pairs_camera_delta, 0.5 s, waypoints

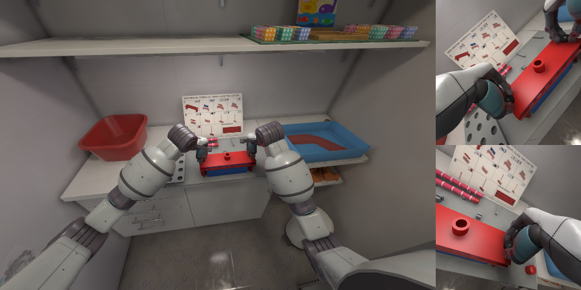R 178 46 784, 0 75 67, 3 -67 75, 18, tips 17 38 152, 31 75 154, 6 77 154. L -82 69 756, 0 75 66, -21 65 -73, 18, tips 21 -38 153, 31 -77 155, 5 -75 155. Base. Head -8 42. Camera 1551, 0 -74 -67

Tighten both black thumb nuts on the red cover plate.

R: position x=+5 y=+0 z=+1 rotation rx=-0.5 ry=+4.5 rz=+3.5 grip=-15 thumb thumb_x=+18 thumb_y=+34 thumb_z=-13 index index_x=-2 index_y=-20 index_z=-8 middle middle_x=+1 middle_y=-11 middle_z=-4 | L: position x=-2 y=+1 z=+0 rotation rx=-0.2 ry=+0.0 rz=+0.2 grip=-15 thumb thumb_x=+1 thumb_y=-32 thumb_z=-13 index index_x=-2 index_y=+27 index_z=-11 middle middle_x=+1 middle_y=+6 middle_z=-2 | base forward=+0 left=+0 turn_left=+0.0
